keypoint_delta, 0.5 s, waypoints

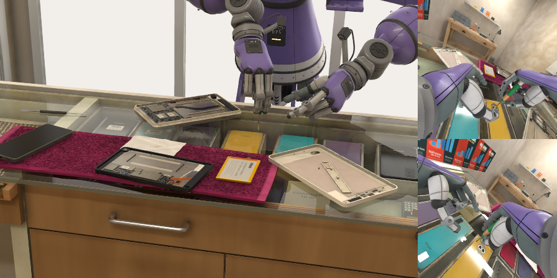R 114 481 1312, 1 99 -12, 15 -12 -98, 12, tips 15 33 124, 24 60 125, 6 60 125, -10 40 65. L 180 479 1307, -89 45 3, 3 -1 100, 48, tips 15 -4 123, 15 -90 124, 7 -44 74, -10 -40 66. Camera 538, 1 39 92, 100 -2 0

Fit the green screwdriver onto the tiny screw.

R496502498509499495506501512t500504500i500495500m500496500r500500500 L500500500t500499500i500500500m500500500r500500500
